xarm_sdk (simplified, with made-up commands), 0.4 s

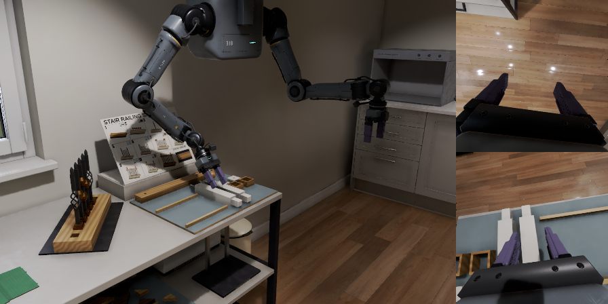R 161 -194 93, 65 7 -76, 13 -99 2, 52. L 550 332 276, 0 0 -100, 0 100 0, 94. Camera 1301 -1176 698, -71 64 -30, 67 74 0
right.set_servo_cartesian([161.2, -194.3, 92.8, 178.7, -40.8, 8.1])
right.set_gripper_position(471)
left.set_servo_cartesian([550.1, 332.0, 275.8, 179.9, 0.0, 180.0])
left.set_gripper_position(850)

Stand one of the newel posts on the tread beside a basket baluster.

right.set_servo_cartesian([167.1, -183.7, 89.6, 179.9, -42.9, 6.3])
left.set_servo_cartesian([550.1, 331.3, 275.6, 180.0, 0.0, 180.0])
